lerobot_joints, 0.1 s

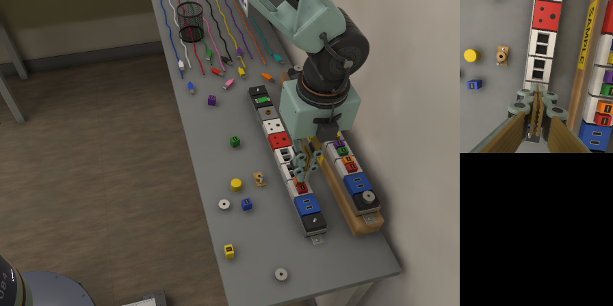R joints -1 39 98 0 42 92, 826 16 82, 0 0 -100, 100 0 0, 0. Torso joints 28. Base. Camera 532 -459 817, 16 60 -78, 97 -25 1
{"j1.pos": -1.2, "j2.pos": 39.0, "j3.pos": 98.4, "j4.pos": -0.3, "j5.pos": 42.4, "j6.pos": 91.5, "grip.pos": 0, "t1.pos": 27.6, "forward.pos": 0.0, "left.pos": 0.0, "turn_left.pos": 0.0}

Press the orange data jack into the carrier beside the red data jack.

{"j1.pos": -1.2, "j2.pos": 39.4, "j3.pos": 98.5, "j4.pos": -0.3, "j5.pos": 41.9, "j6.pos": 91.5, "grip.pos": 0, "t1.pos": 27.6, "forward.pos": 0.2, "left.pos": 0.0, "turn_left.pos": 0.0}
